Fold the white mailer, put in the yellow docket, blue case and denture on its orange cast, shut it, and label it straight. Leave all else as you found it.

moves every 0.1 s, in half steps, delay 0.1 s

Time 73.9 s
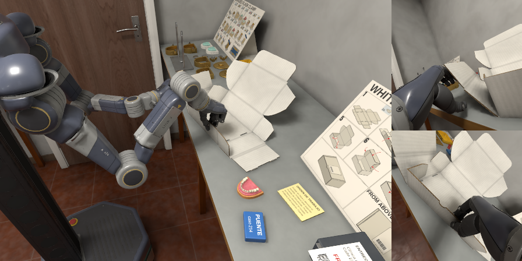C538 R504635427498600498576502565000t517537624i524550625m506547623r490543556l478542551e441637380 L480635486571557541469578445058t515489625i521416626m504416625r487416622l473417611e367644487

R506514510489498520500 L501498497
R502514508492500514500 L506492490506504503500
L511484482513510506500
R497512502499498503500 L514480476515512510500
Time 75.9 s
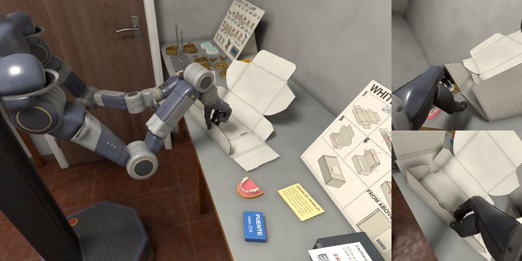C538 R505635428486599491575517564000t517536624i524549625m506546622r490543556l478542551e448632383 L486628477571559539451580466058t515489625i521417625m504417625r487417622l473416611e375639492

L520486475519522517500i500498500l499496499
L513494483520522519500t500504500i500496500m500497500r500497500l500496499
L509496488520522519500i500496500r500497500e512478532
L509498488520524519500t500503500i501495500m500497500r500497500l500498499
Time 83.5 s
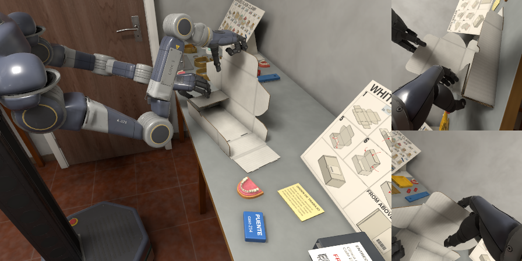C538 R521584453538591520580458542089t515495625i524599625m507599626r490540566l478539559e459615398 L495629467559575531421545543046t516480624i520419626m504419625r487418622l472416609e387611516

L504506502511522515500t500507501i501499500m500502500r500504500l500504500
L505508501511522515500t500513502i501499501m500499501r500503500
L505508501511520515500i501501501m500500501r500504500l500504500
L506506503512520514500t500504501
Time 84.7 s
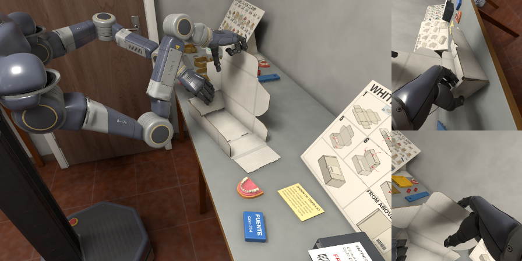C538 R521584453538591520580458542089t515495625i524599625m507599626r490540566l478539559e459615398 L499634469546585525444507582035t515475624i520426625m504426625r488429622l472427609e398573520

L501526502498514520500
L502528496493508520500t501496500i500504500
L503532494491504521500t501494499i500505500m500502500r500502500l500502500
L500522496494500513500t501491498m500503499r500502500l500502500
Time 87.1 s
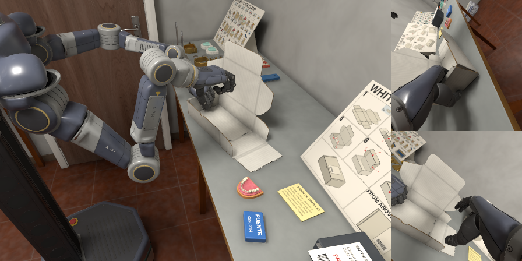C538 R508596408532592520578462550073t515501625i523590626m506590626r490540566l479539559e450631377 L498642471531594516453501588004t516459621i521440624m504440624r488439621l473439609e402582517

Rt500502500i500500499m500500499r500501500 Lt501483493m500507497l500502500
Rt500506500i500498500m500497499r500500499 Lt502482492i499513495m500508497r500502499l500502500
Rt500499499i500501500m500501500r500500501
Lt502480491i500514495m501508497
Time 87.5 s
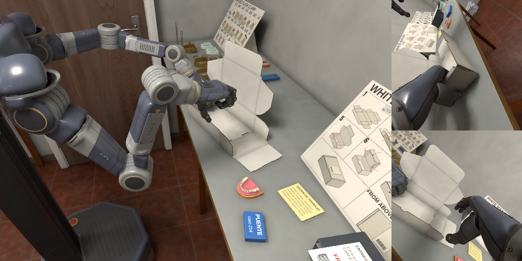C538 R508601402531593521577462551065t515508625i523588625m506587625r490540566l479539559e446635374 L498642471530594516453500588004t516460622i520441624m504441624r488440621l472441609e402582517

Lt502476489i500516494m501509496l501502500
Rm500501500 L496496498t501482492i500513495m501507497l500501500
hold
Ll500501500
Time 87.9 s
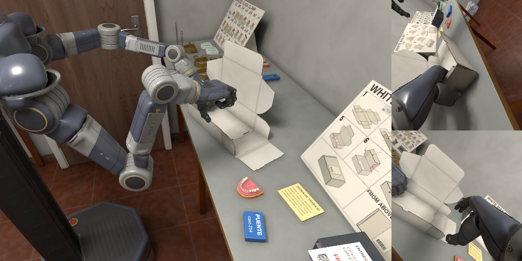C538 R508601402531593521577462551069t515505624i523589625m506589625r490540566l479539559e446635374 L498642471530594516453500588004t516459622i520441625m505441624r488441620l472442609e402582517

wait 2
Rt500499500i500501500
Rt500496501i500505501m500503501r500499505l500499501
Rt500490500i499511500m499509500r499501525l501497515
Rt500486499i498511500m498513500r496527550l499509538
Rt500488498i498510498m498513499r497558547l493542546
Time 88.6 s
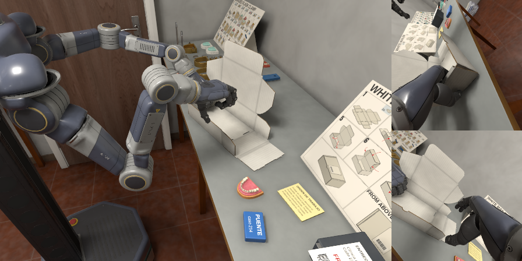C538 R508601402531593521577462551084t515497625i523598626m506595626r490539585l480536570e446635374 L498642471530594516453500588004t516460622i520441625m505441624r488441620l472442609e402582517

Rr499557526l491562526
Ri499503499r501539504l495549504
Rr501517498l499526493 Lt501482493m500508497l501501499
Rl500510495
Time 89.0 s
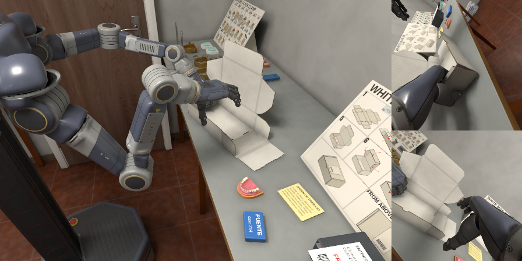C538 R508601402531593521577462551096t515488623i521605624m504606625r488599623l472594607e446635374 L498642471530594516453500588004t516460622i520441625m505441624r488441620l472442609e402582517

hold
Rl500502499
Rl501499501
Rl501499501
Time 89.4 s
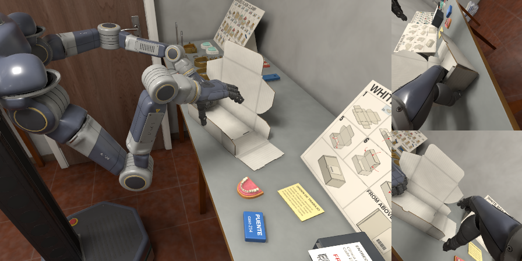C538 R508601402531593521577462551096t515488623i521606624m504606625r488607622l472604602e446635374 L498642471530594516453500588004t516460623i520441625m505441625r488441620l473442609e402582517

Rl500501500
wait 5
Lt500482492m500508496
hold
hold
hold
Lt500479490i500515494m500509495
Lt501477489i500516493m500510495
Lt501474486i500518492m501511494r500502500
Lt502473485i499519491m501511494
Lt500479490i499516494m501509495r500501500
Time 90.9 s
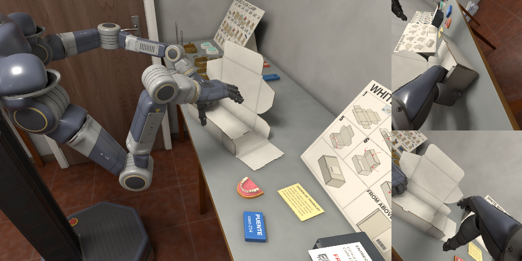C538 R508601402531593521577462551096t515488623i521606624m504606625r488607622l472603603e446635374 L498642471530594516453500588003t516459622i521441624m504441624r488441621l473442609e402582517

Lt499484493i499513495m500508496
Lr500501500
hold
hold
Lt500482493i500515495m500509496
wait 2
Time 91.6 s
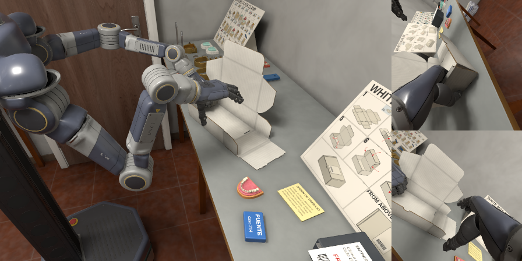C538 R508601402531593521578462551096t515488623i521606624m504606625r488607622l472604603e446635374 L498642471530594516453500588004t515460623i520441625m503442624r488442621l473443609e402582517

hold
Lt500480492r500501500
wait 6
Lt499481492i500515494m501509496r500502499
hold
hold
hold
R508532491498502504500t500508501i500494501m500496500r500497500l500497502 Lt499484493i500512495m501507496r500501500
R518566483495504507500t500511501i500491501m500494500r500495500l500496502 Lt500494498i500505499m501503499
R522578478495504507500t500510501m500494500l500496502 L497498499t500501500i500499500m500499500r500499500l500499500
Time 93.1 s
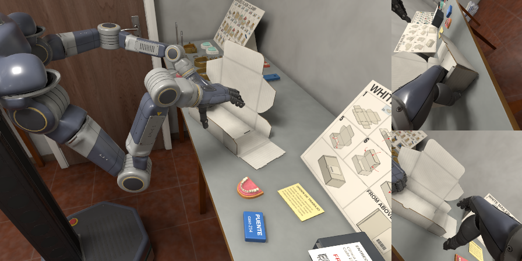C538 R510606401529594519579465550094t515493624i521601625m504604625r488605622l472601604e444636374 L498642471530594516453500588004t515461623i520441625m503442625r488442621l473443608e402582517

R520572482494502506500t500508500i500495500m500494500r500496500l500495502 Lt500502500i500498500m499498500r500498500l500498500
R512544489t500507500i500494500m500494500r500496500l500495502 Lt500503500i500497500m499497500r500496500l500496500
Rt500507500i500494500m500494500r500495500l500495502 L496494500t500503500i500496500m500496500r500495500l500495500
Rt500507500i500494500m500494500r500495500l500494501 L496468500t500508500i500494500m501495500r500494500l500492500
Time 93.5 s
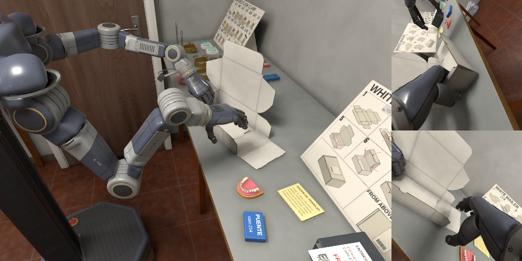C538 R513619398526595516581469550073t515505624i521591625m504595625r488598622l473590609e437641373 L498641471530594516453500588012t515464623i520437625m503438625r488438621l473439608e402581517

Rt500507500i500494500m500495500r500495500l499496500 L498440501t500507501i500497500m501496500l499493501
Rt500506500i500494500m500495500r500495500l499498500 L498426501t500506501i501498500r500497500e501460502
R497498499t500505500i500494500m500495500r499495500l499501499 L498428501499500503500i501500500l500498500e502456496
Rt500504500i500495500m500495500r499495500l499503498 L498446508494498510500m500499500l500499500
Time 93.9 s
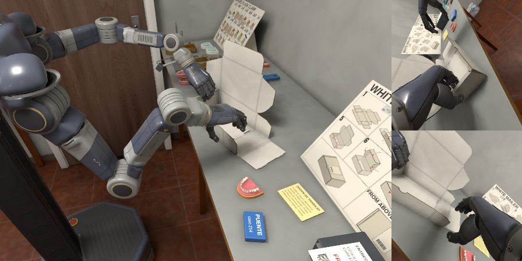C538 R513619398527595516581469550058t515512624i521584625m504588625r488591622l473582611e437641373 L498627471530594516453500588023t515472624i521434625m504434625r488434621l472432609e402573517

Rt500504500i500495500m500495500r500495500l499503498 L497466515489494518500
Ri500495500m500495500r500495500l499508498 L498478520488492523500
Rt500503500i500495500m500495500r500495500 L497486518488492523500r500500501
Rt500503500i500495500m500495500r500495500 L496492509492494514500
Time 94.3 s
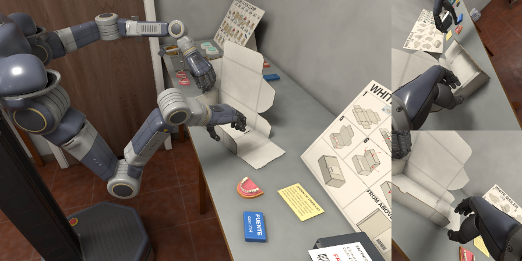C538 R513619398527595516581469550048t515516624i521577625m504581625r487585622l472588610e437641373 L497622475514599509448500585024t515472624i521434625m504434625r488433621l472431609e404572514

Rt500503500i500495500m500495500r500495500 L497496502
Rt500503500i500495500m500495500r500495500
Ri500495500m500495500r500495500 L498498501500500500500
Rt500503500i500495500m500496500r500495500
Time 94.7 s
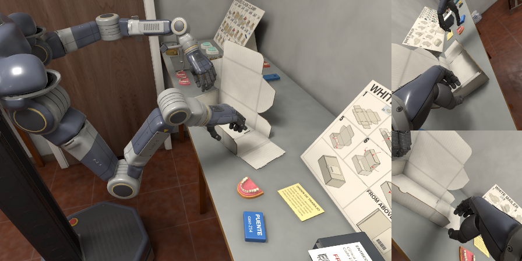C538 R513619398527595516581469550039t515519624i521572625m504576625r487579622l472590609e437641373 L497622475512599507447500585024t515472624i521434625m504434625r488433622l472431609e405572514

Ri500495500m500496500r500495500 L497500499
Rt500502500i500495500m500496500r500495500
Rt500503500i500495500m500496500r500495500
Ri500495500m500496500r500495500
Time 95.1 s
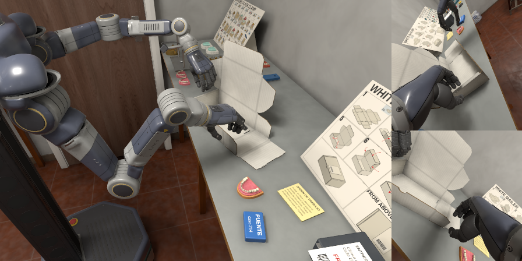C538 R513619398527595516581469550030t515522624i521565625m504570625r487572622l472590609e437641373 L497622475512599507447500585024t515472624i521434625m504434625r488433622l472431609e405572514

Rt500503500i500495500m500496500r500495500
Rt500503500i500495500m500496500r500495500
Ri500495500m500496500r500495500
Rt500503500i500495500m500496500r500495500
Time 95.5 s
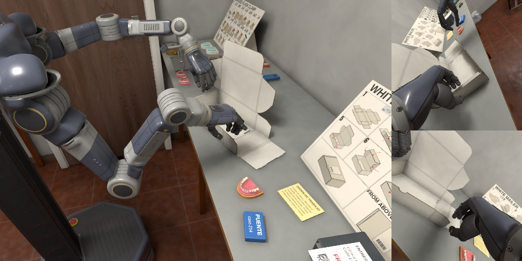C538 R513619398527595516581469550021t515526624i521558625m504565625r487566622l472590609e437641373 L497622475512599507447500585024t515472624i521434625m504434625r488433622l472431609e405572514

Rt500503500i500495500m500496500r500495500
Rt500503500i500495500m500496500r500495500
Rt500503500i500495500m500496500r500495500
Rt500503500m500496500r500494500
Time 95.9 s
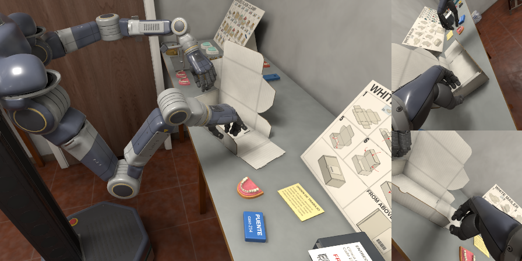C538 R513619398527595516581469550013t515529624i521553626m504560625r488560622l472590609e437641373 L497622475512599507447500585024t515472624i521434625m504434625r488433622l472431609e405572514

Rt500503500m500496500r500494500
Rt500503500m500496500r500494500
Rt499503500m500495500r500495500
Rt499503500m500495500
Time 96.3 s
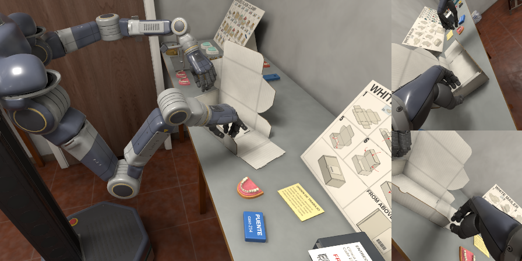C538 R513619398527595516581469550005t516532624i521550626m504555625r488553622l472590609e437641373 L497622475512599507447500585024t515472624i521434625m504434625r488433622l472431609e405572514

Rt500504500
Rt500504500
R495498503t500504500 L497498502 B500498501
R493498504500502500500t500504500 L496498505500502500500 B500496502
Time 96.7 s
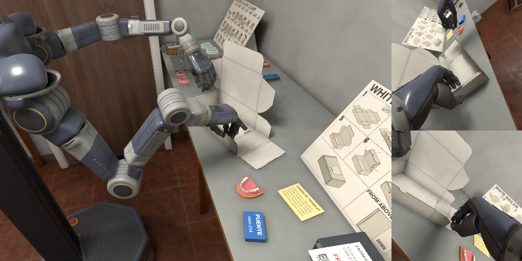C538 R513619398527595516581469550000t515537624i521550626m504551625r488551622l472590609e437641373 L497622475512599507447500585024t515472624i521434625m504434625r488433622l472431609e405572514

R491500505t500504500 L494498506 B500493503
R488500507t500504500 L492500507500502500500 B500490504
R486498508500502500500t500504500 L491500508 B500488505
R484498509t501507497i500495498m500498499 L491498508500502500500 B500487506
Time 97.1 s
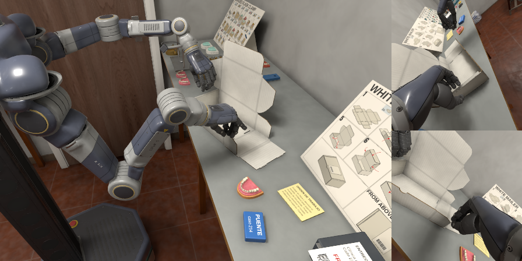C538 R513619398527595516581469550000t515540625i521551626m504551625r488551622l472590609e437641371 L497622475512599507447500585024t515472624i521434625m504434625r488433622l472431609e405572513

R483498510500502500500t502517493i499489496m500495498 L490498510500504500500 B500486506
R484498512500504500500t501508497i500494498m500497499 L489500513 B500485507
R484500512t501502499i500497498m500499500 L492500514500502500500 B500485507
R483500510500502500500 L491498512 B500486506
